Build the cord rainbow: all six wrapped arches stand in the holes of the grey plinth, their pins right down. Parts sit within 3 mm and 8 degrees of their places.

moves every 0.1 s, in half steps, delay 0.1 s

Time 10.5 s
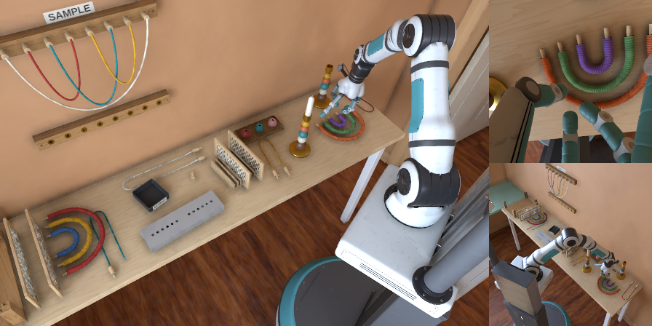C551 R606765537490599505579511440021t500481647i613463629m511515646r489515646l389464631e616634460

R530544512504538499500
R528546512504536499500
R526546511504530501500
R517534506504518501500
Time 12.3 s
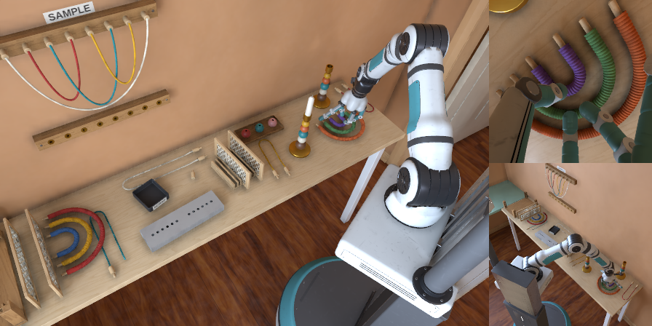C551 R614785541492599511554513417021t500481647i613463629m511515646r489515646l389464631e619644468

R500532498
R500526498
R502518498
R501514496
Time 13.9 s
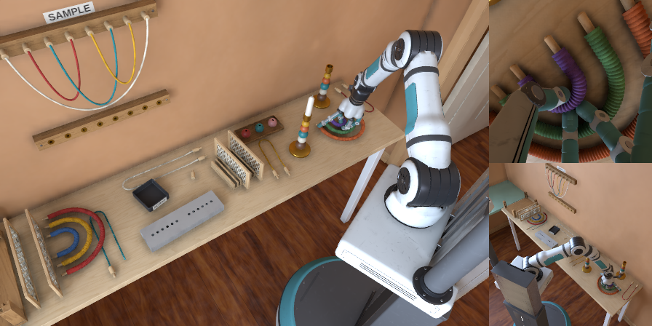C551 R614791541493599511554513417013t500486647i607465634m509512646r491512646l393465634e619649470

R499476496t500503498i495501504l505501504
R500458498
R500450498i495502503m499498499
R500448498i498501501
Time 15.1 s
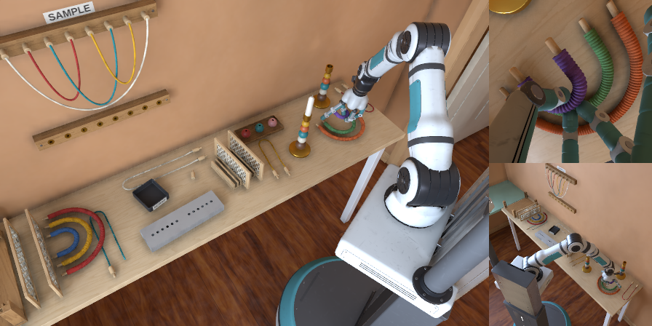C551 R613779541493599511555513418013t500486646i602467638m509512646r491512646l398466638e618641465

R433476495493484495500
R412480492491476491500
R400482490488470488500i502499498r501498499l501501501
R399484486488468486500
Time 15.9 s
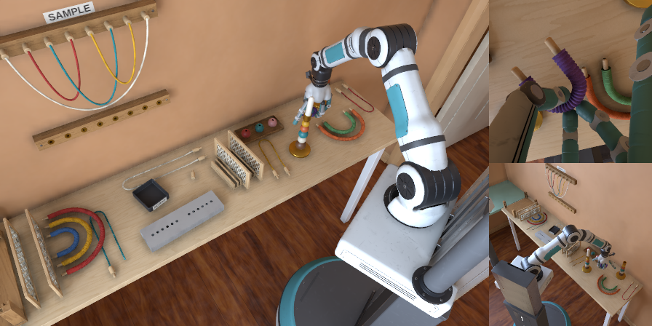C551 R575771535511599498584490447013t500485646i601467639m509511646r491512646l398467638e595643463

R440478486494466485500
R448478489494466485500
R456476490494466487500
R462474491494466487500
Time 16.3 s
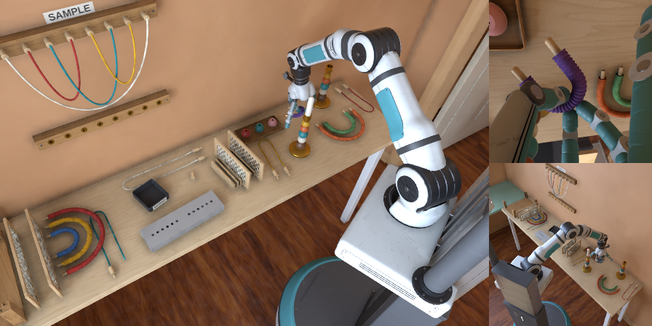C551 R564766533523597498593478471013t500485646i601467639m509511646r491512646l398467638e586645460

R469474492494466487500
R473476494494464489500
R475476491492464489500
R474474489492466489500
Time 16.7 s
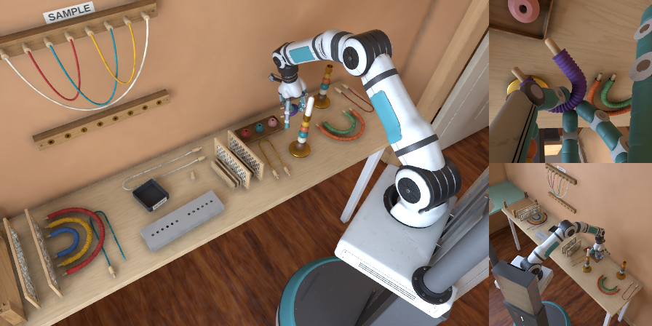C551 R557760531533594501594467501013t500485646i601467639m509511645r491512646l398467638e580645457

R473474483494466489500
R471474480496464488500
R466474476496464486500
R461476469498466486500
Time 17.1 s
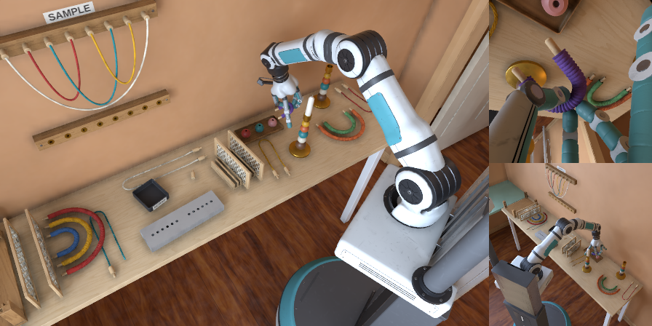C551 R551756528540591507588460524013t500485646i601467639m509511645r491512646l398467638e575643453

R456478460500466486500
R451476450502466486500
R443476441506466485500
R438480432508466487500
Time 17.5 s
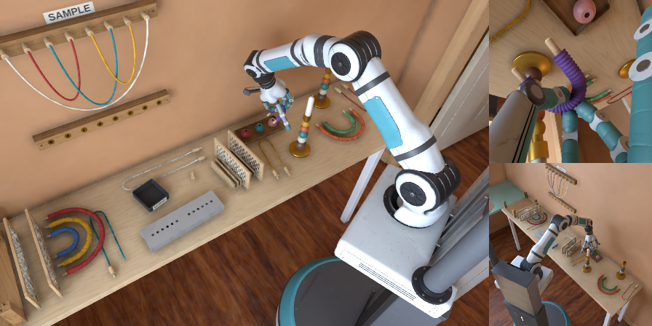C551 R540751517546586520574450545013t500485646i601467639m509511645r491512646l398467638e569639444

R435482424512468488500
R436482418514468488500
R438484414515468490500
R440486414517468494500
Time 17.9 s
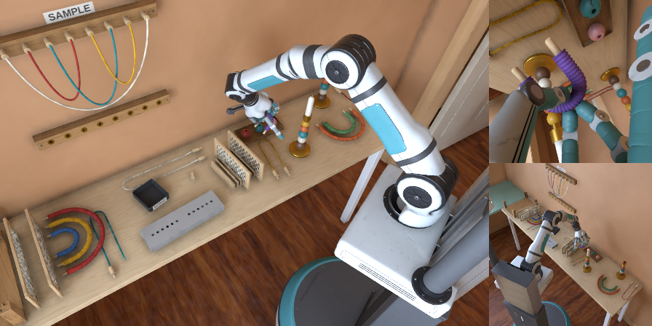C551 R526747500546579541556438555013t500485646i601467639m509511645r491512646l398467638e562633430

R443490413518468496500
R445492413518466496500i505499496m499499499r500497499l500499499
R449494412518466498500
R452496414516468500500
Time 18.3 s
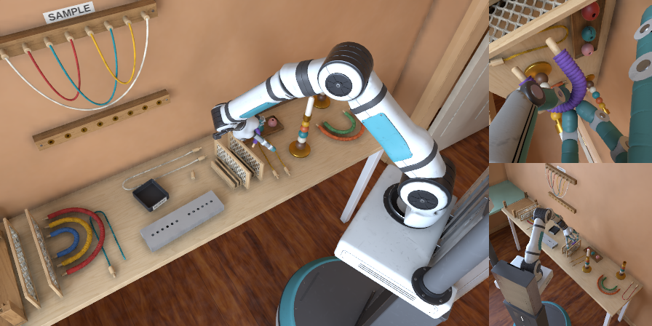C551 R511745479533569564537428558013t500485646i602467639m508511645r490511646l399467638e558629415

R456498417516468500500
R456500419516466500500
R457502423516466500500
R459504425516468500500
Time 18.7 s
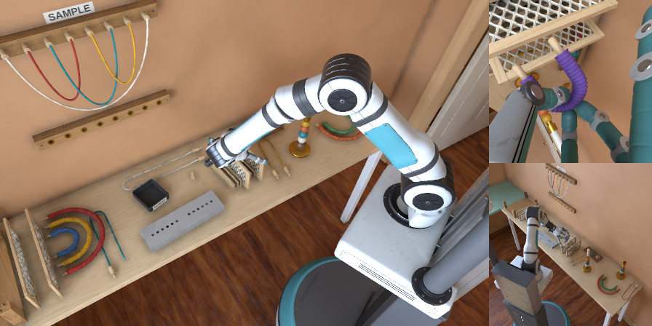C551 R502745464517561577524421557013t500485646i602467638m508511645r490511646l398467638e555628403

R460506429518468501500
R456506433518466501500
R457510437518466500500
R455512440518466500500
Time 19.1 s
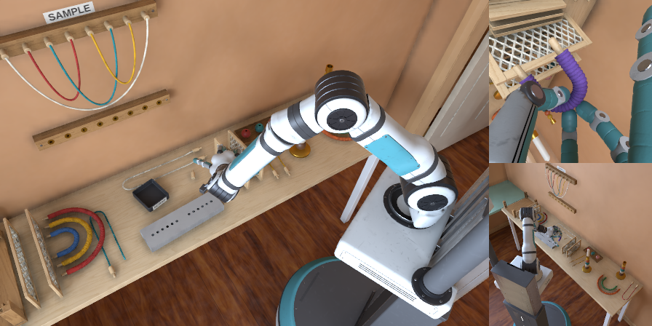C551 R492747449496550587511414550013t500485646i602467638m508512645r490511646l398467638e552631392

R454514442518466501500
R452516444518468501500m500498499r502499499
R450520444518468501500
R450524442518466501500
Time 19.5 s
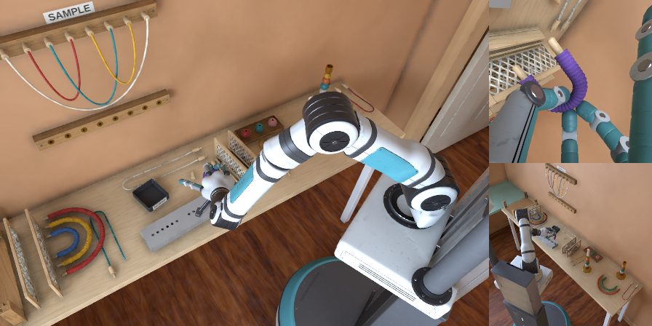C551 R480750436474537589500408538013t500485646i602467638m509511645r491511646l398467638e546638384

R450528442518466501500
R450530444518468501500
R450536444519468503500
R452540446519468503500
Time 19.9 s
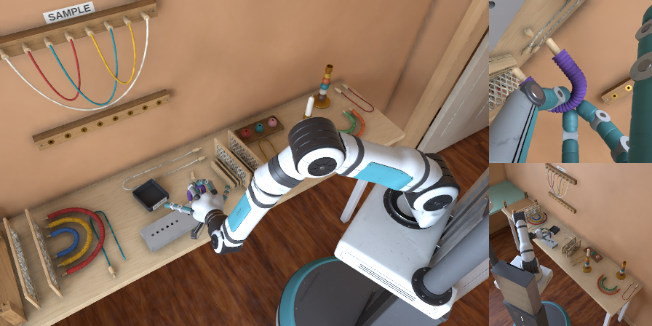C551 R468757423452524585494403524013t500485646i602467638m509511645r491511646l398467638e541650377

R462542457517472504500
R470540472513478504500
R482532488506488503500
R492518499502494502500
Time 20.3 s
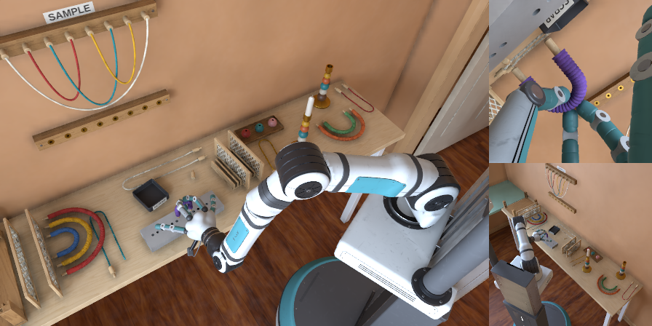C551 R460766415439515578494401513013t500485646i602467638m509511645r491511646l398467638e536662374

R498508502
hold
hold
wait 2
R502496502502500500500
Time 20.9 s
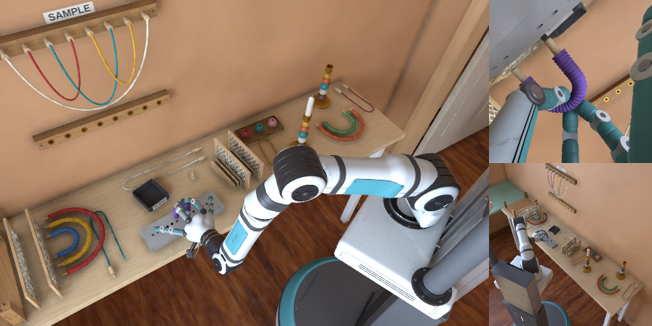C551 R459767416438514577493401513013t500485646i602467638m509511645r491511646l398467638e536663374

R505496503
R506498503500500500500
R504496501
R502496500
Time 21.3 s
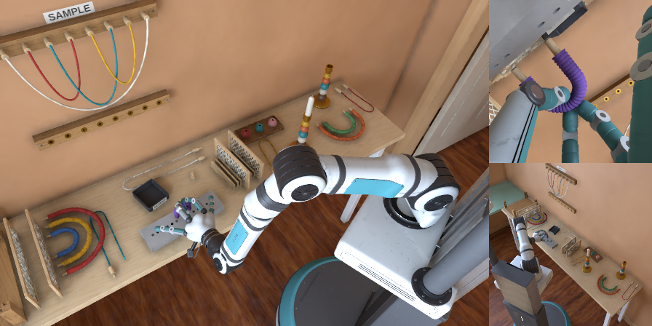C551 R460767416438514577493401513013t500485646i602467638m509511645r491511646l398467638e536663375

hold
Rm499499500r500498499
R500502500498502500500
R498506500496504499500t500502499i505498496l499500500
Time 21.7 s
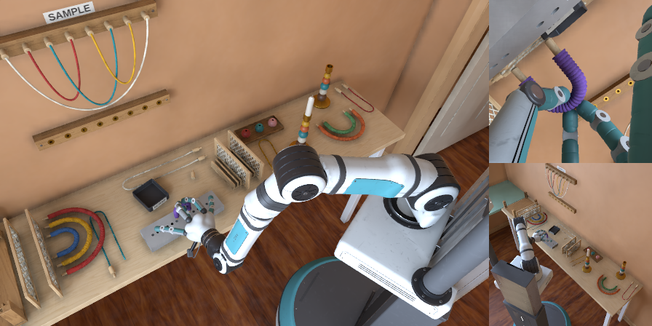C551 R459767416439515578493401513013t500485646i602467638m509512646r491511646l398467638e536664375

R498508500496506499500
R498506500i505498496l498500499
R500502500500502500500
hold
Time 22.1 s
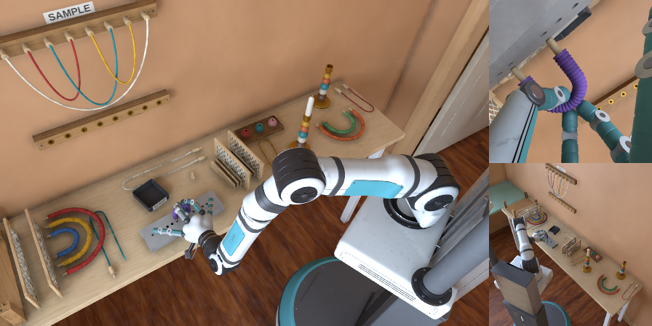C551 R459769416441516579493401515013t500485647i607465634m509511646r491511645l396466637e535665374

hold
R502498502502496498500i501500499r501499499l499500499
R502498502504490497500
R504496501504492499500r501499500
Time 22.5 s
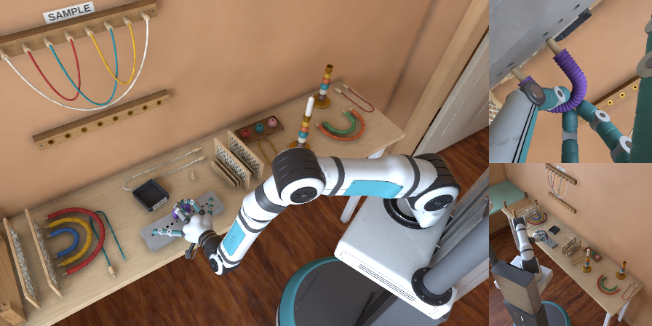C551 R459769416439516577491401513013t500485646i607465635m509511646r491511645l396466636e535665375

hold
hold
R502498500
hold
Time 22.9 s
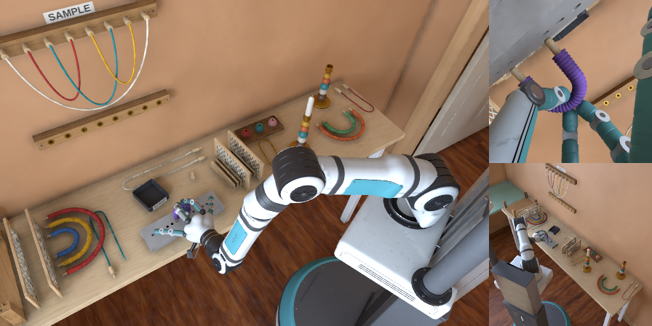C551 R459769416438515577491401512013t500485646i605466636m509511646r491512646l395466636e535665375

R502500500503504504500
R502502500505506505500
R502504500503504504500
hold
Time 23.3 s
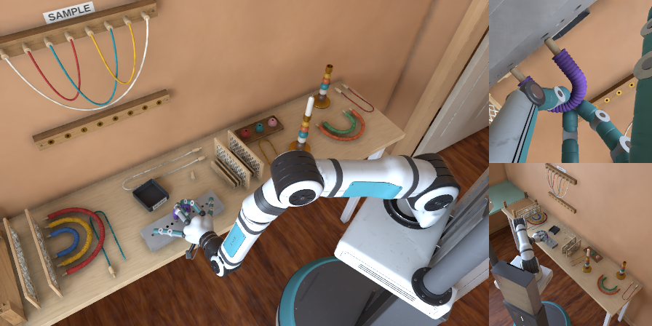C551 R459770416440512579494401511013t500485646i605466636m509511646r491512646l395466636e535668374

R502500500
R502502500
R502506500
R502506500
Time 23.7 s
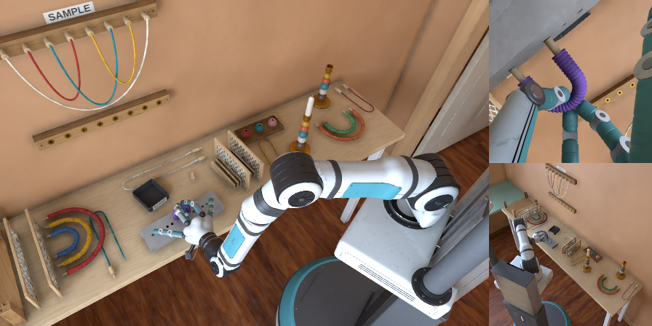C551 R459771416440512579494401511013t500485646i605466636m509512646r491512646l395466636e535669374

hold
hold
hold
R504502501
R504506499
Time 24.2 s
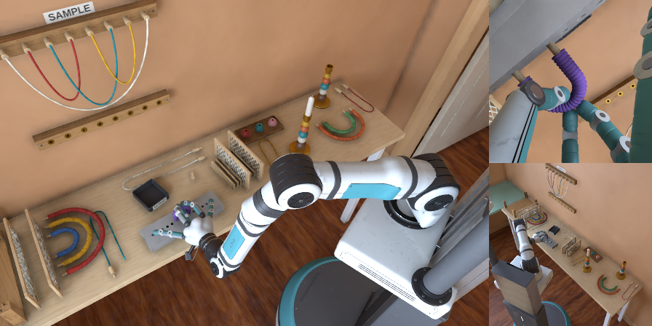C551 R459772416440512579494401511013t500485646i605466636m509512646r491512646l395466636e534670374

R502508500
R502506500m499499499
Rt500501500i501500499m500499500r500499500
Rt500499500i501500500m500501500r500501500
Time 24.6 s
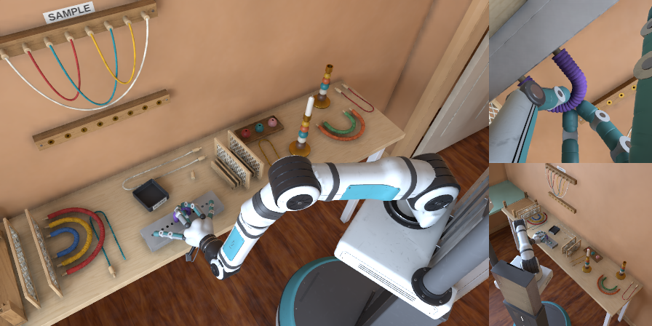C551 R459774416440512579494401511013t500485647i605466636m509512646r491512646l395466636e534671374

Rm501501500
Rt500499500m501501500r499501500
Rt500499500i500499500m501501500r499501500
Rt500497500i498500502m502503500r498503500
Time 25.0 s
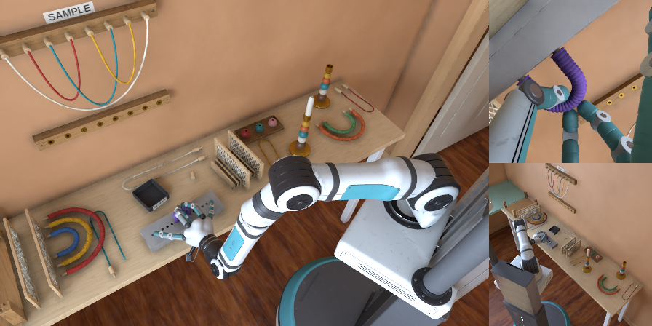C551 R459774416440512579494401511016t500483647i606466636m510513646r490513646l395466636e534671374

Rt500496500i499500501m502503500r498503500
Ri500501500r498503500
Ri505499496m501502500l496499497
Rt500499500i505498495l494498495
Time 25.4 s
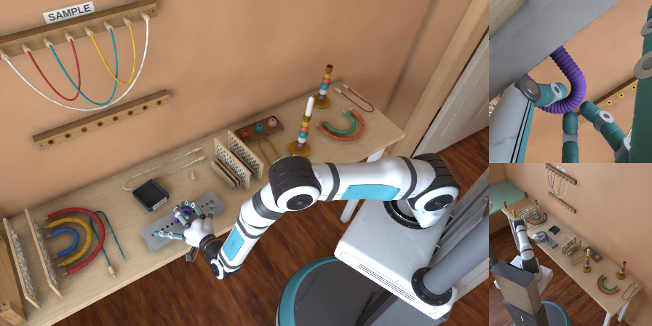C551 R459774416440512579494401511023t500480647i605466637m512515646r488516646l395466635e534671374

Ri504498497m501501501l494498495
Ri504499497m501501501r500501501l495498496
Ri506498494
Ri504499496r500501500
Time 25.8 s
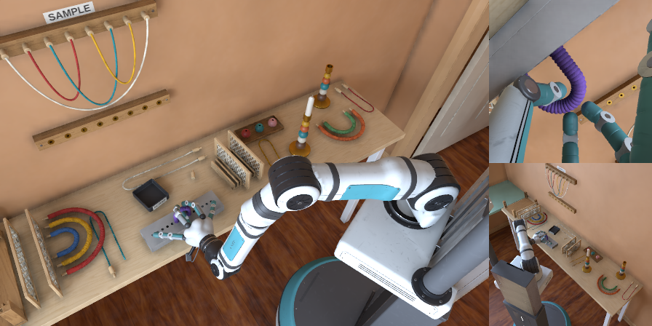C551 R459774416440512579494401511025t500479647i609465633m512517647r488517647l387463629e534671374

Ri504499496
R507496495
R512494486i504499496
R521488475
R526476468
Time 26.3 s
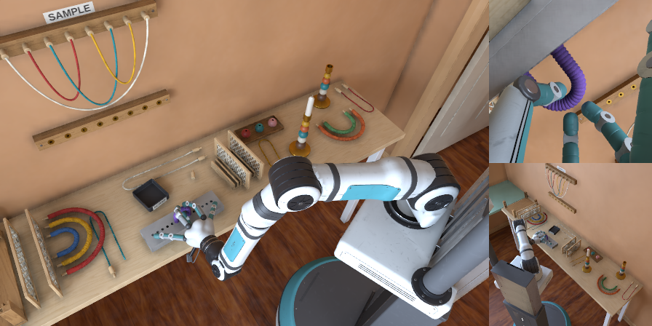C551 R460773414440512579494401511026t500479647i609465633m512517647r488517646l387464629e535670371

R522450471
R517430479500502498500
R512426488
R509436493500500502500
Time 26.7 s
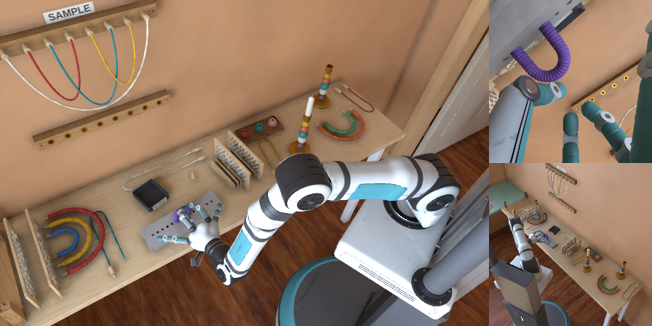C551 R464762408440513579493401511026t500479647i609465633m512517647r488517646l387464629e539657368

R507454495
R506472497
R504486499
hold
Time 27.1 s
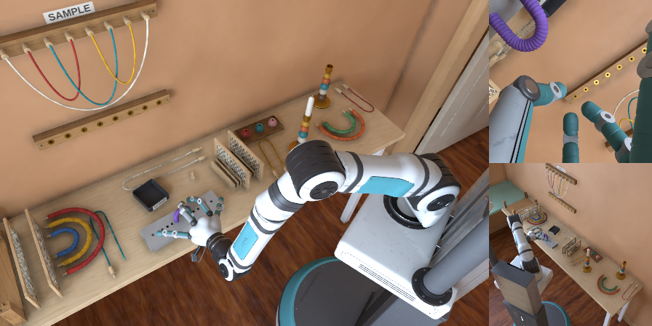C551 R466753407440512579494401511026t500479647i609465633m512517647r488517646l387464629e542652368

hold
hold
B502503500
B506510500
B513520500
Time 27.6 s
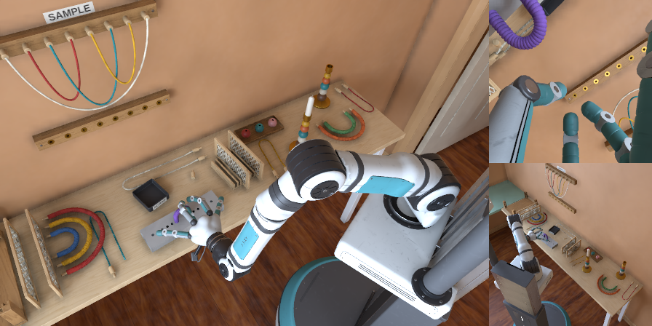C551 R465753407440512579494401511026t500479647i609465633m512517647r488517646l387464629e540652368

B520530500
B526538500
B530545500
B533550500
